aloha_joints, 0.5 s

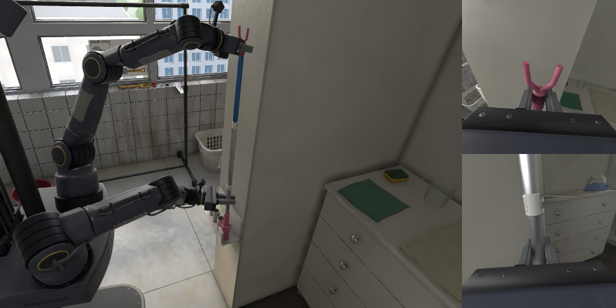R joints -26 103 20 55 31 -80 -48, 649 142 838, 98 -17 -9, -17 -99 0, 19. L joints -39 33 -7 42 -73 67 53, 646 154 1472, 86 43 -28, 44 -90 0, 21. Torso joints 541. Base. Camera 344 -795 1715, 24 80 -55, 97 -24 7
[-0.683, 0.573, -0.114, 0.732, -1.265, 1.177, 0.918, 0.19, -0.455, 1.795, 0.350, 0.955, 0.547, -1.400, -0.832, 0.17, 0.541, 0.000, 0.000, 0.000]

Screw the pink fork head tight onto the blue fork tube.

[-0.338, 0.352, 0.205, 0.953, -0.817, 0.764, 0.387, 0.12, -0.277, 1.584, 0.137, 1.300, -0.152, -1.056, -0.411, 0.10, 0.541, 0.000, 0.000, 0.000]
